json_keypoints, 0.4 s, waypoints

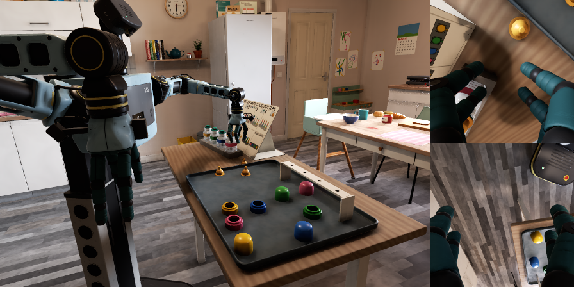R 292 -449 293, 0 0 -100, -34 94 0, 112, tips 19 -66 131, 19 66 131, -19 66 131, -19 -66 131. L 387 454 125, 0 1 -100, -41 -91 0, 43, tips 18 29 131, 19 -30 131, -19 -29 131, -19 29 131. Base. Camera 527 -804 492, -19 94 -29, 98 19 -5
{"right": {"points": [291.6, -448.3, 413.3, 314.2, -510.8, 293.6, 269.5, -386.9, 293.0], "thumb": [18.6, -65.9, 131.1], "index": [18.6, 65.9, 131.1], "middle": [-18.6, 65.8, 131.2], "ring": [-18.6, -65.8, 131.2]}, "left": {"points": [387.6, 453.6, 245.1, 374.2, 425.6, 124.9, 400.0, 483.1, 125.2], "thumb": [18.2, 29.5, 131.0], "index": [18.6, -29.7, 131.3], "middle": [-18.6, -29.0, 131.0], "ring": [-18.6, 29.0, 131.1]}, "base": [0.0, 0.0, 0.000]}

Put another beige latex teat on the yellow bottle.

{"right": {"points": [291.4, -448.6, 413.2, 314.1, -510.9, 293.5, 269.4, -387.1, 293.0], "thumb": [18.6, -65.8, 131.2], "index": [18.6, 65.7, 131.2], "middle": [-18.6, 65.7, 131.2], "ring": [-18.6, -65.7, 131.2]}, "left": {"points": [412.7, 416.9, 178.6, 385.4, 401.2, 58.6, 439.7, 433.1, 58.6], "thumb": [18.2, 29.9, 131.0], "index": [18.6, -29.5, 131.3], "middle": [-18.6, -28.8, 131.5], "ring": [-18.6, 28.8, 131.5]}, "base": [0.1, 0.0, 0.000]}
